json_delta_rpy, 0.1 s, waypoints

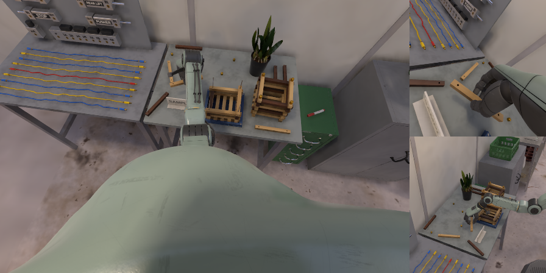R 804 -44 113, -1 -2 -100, 99 15 -1, 13, tips 21 42 148, 28 74 147, 5 73 145, -14 49 80. Base. Camera 90 -12 878, 43 -8 -90, -19 -98 0

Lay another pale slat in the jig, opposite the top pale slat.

{"arm": {"position": {"x": -7.7, "y": -8.3, "z": 64.5}, "rotation": {"roll": 0.3, "pitch": 1.1, "yaw": 18.5}, "grip": 0.00, "thumb": {"thumb_x": 1.1, "thumb_y": 15.7, "thumb_z": -5.3}, "index": {"index_x": 0.0, "index_y": -6.9, "index_z": -2.4}, "middle": {"middle_x": 0.5, "middle_y": -7.4, "middle_z": -3.5}, "ring": {"ring_x": 0.0, "ring_y": -0.6, "ring_z": 0.1}}, "base": {"forward": -0.5, "left": 0.0, "turn_left": 0.0}}
